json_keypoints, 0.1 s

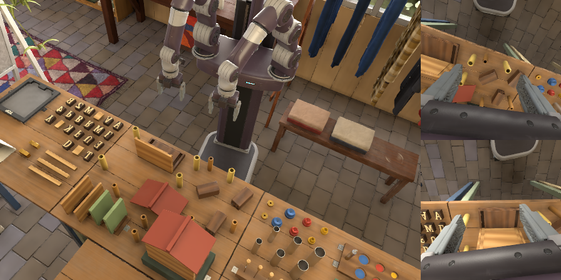R 321 -251 272, 1 0 -100, 0 100 0, 94. L 406 20 346, 1 0 -100, 0 100 0, 94. Base. Camera 1295 215 1352, -58 -16 -80, -34 94 6
{"right": {"points": [320.5, -251.0, 392.1, 321.2, -308.1, 272.1, 321.1, -194.1, 272.0]}, "left": {"points": [405.7, 20.3, 466.2, 406.4, 77.2, 346.1, 406.4, -36.8, 346.2]}, "base": [0.0, 0.0, 0.000]}

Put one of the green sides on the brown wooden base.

{"right": {"points": [327.1, -251.9, 390.0, 327.0, -308.8, 270.0, 327.0, -194.8, 270.0]}, "left": {"points": [412.5, 19.3, 463.6, 412.4, 76.3, 343.6, 412.4, -37.7, 343.6]}, "base": [40.5, -9.2, -0.050]}
